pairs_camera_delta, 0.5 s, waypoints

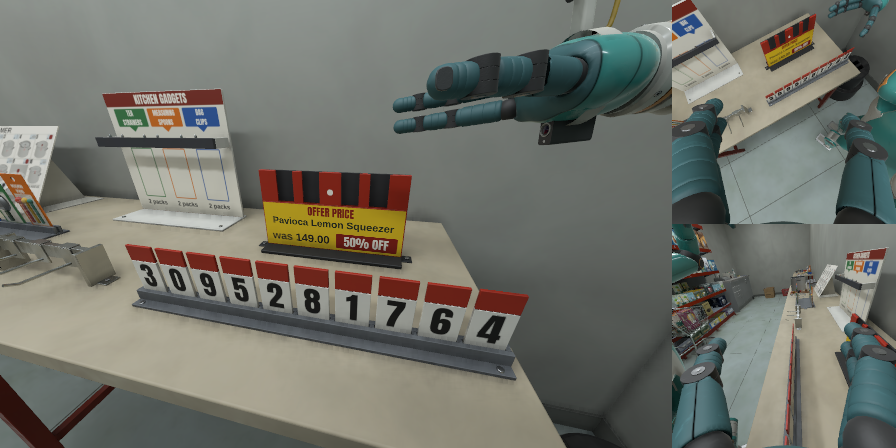R 75 -104 196, -99 8 14, 11 -32 94, 126, tips 0 -75 146, 12 74 147, -12 74 147. L -332 -234 -26, 37 50 78, 72 38 -58, 126, tips 0 75 145, 12 -74 147, -12 -74 147. Base. Head -5 23. Camera 1055, 0 -92 -39

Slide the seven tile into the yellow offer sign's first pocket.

R: position x=+0 y=+4 z=-5 rotation rx=+0.0 ry=+1.4 rz=-1.8 grip=-20 thumb thumb_x=+0 thumb_y=+13 thumb_z=+0 index index_x=+0 index_y=-14 index_z=+0 middle middle_x=+0 middle_y=-14 middle_z=+0 | L: position x=+0 y=+0 z=-1 rotation rx=+1.1 ry=-0.1 rz=+0.0 | base forward=+0 left=+0 turn_left=+0.0
